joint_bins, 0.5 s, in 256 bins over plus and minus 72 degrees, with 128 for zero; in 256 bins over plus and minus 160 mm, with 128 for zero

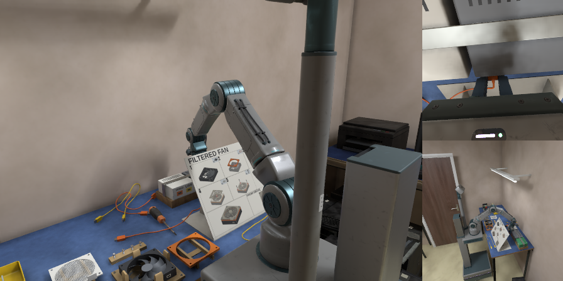R joints 12 46 -3 84 -1 61 -13, 585 -143 67, -21 1 -98, -1 -100 0, 19. Torso joints 558. Base. Camera -327 590 612, 73 -62 -28, -66 -75 -3

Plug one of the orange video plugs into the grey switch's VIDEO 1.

128 128 128 127 128 127 128 0 128 128 128 128
